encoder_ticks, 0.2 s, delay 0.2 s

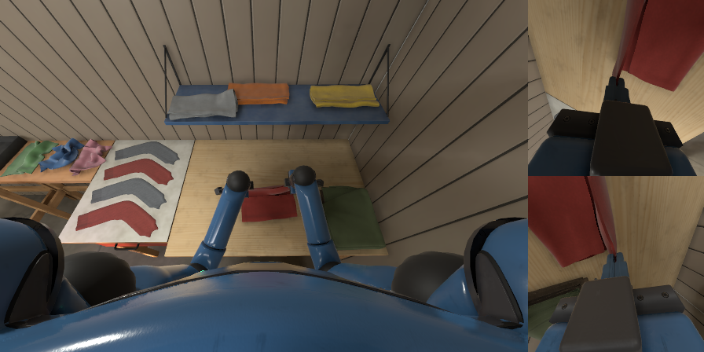R joints -14 1 116 -3 -95 -82, 493 -126 118, 37 3 -93, 93 8 37, 4. L joints -23 0 117 -10 -97 -65, 474 91 118, 38 3 -93, -92 -8 -38, 3. Torso joints 695. Base. Head 0 58. Camera 99 0 826, 53 0 -85, 0 -100 0
1888,2054,3368,2009,967,1119,4,1786,2048,3375,1929,947,1309,3,695,0,0,2048,2048,2707

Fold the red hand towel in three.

1846,1860,3477,1967,1155,1165,1,1663,1879,3460,1822,1094,1441,2,695,0,0,2048,2049,2707
